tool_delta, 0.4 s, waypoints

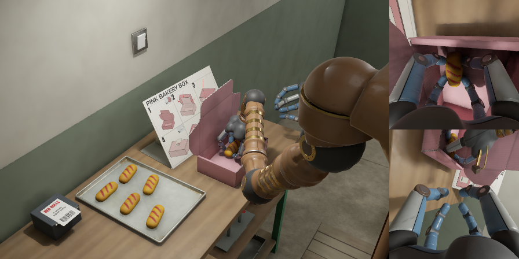R 372 935 1504, -82 56 14, -27 -58 77, 42, tips 0 -31 179, 30 0 179, 0 30 179, -30 0 179. L 168 1065 1399, -21 96 21, 97 17 20, 56, tips 0 37 179, 39 0 179, 0 -39 179, -39 0 179. Base. Camera 1936, 0 57 82, 100 0 0

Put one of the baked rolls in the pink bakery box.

R500500500500500500501t500500499i500500500m500500500r500500500 L500500502500501500507t500505499i504500500m500496500r496500500 B500500500
